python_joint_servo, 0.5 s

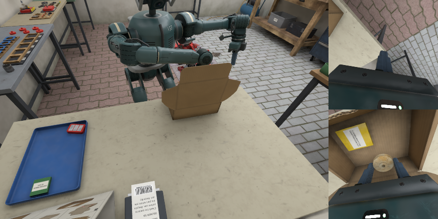R joints 105 6 -101 80 -85 83 -91, 500 26 77, 19 -6 -98, 27 96 -1, 55. L joints 94 77 -73 120 -85 101 -111, 388 338 139, 17 0 -98, -41 91 -7, 0. Torso joints 251. Base. Camera 931 -392 618, -60 32 -73, 46 89 1
right.servo_j([1.833, 0.097, -1.771, 1.404, -1.491, 1.453, -1.585])
right.gripper.move(0.055)
left.servo_j([1.646, 1.342, -1.269, 2.101, -1.488, 1.761, -1.944])
left.gripper.move(0.000)
torso.move(0.251)
base.move(0.000, 0.000, 0.000)

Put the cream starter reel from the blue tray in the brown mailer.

right.servo_j([1.737, 0.097, -1.838, 1.422, -1.585, 1.352, -1.545])
right.gripper.move(0.070)
left.servo_j([1.645, 1.342, -1.269, 2.101, -1.488, 1.759, -1.945])
